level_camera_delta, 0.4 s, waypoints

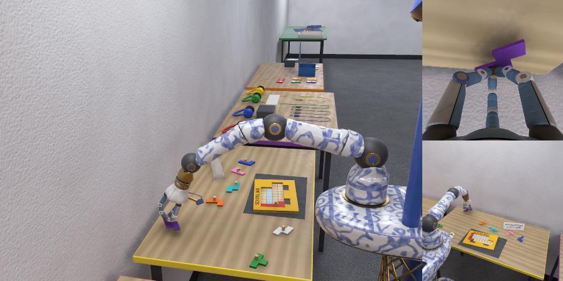R -192 842 1374, -41 91 5, -55 -20 -81, 7, tips 0 -10 145, 10 6 145, -11 6 146. Base. Camera 899, -1 36 93, 100 3 0

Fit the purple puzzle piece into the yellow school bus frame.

R586486538500509500493t500513493i483490490m517492489
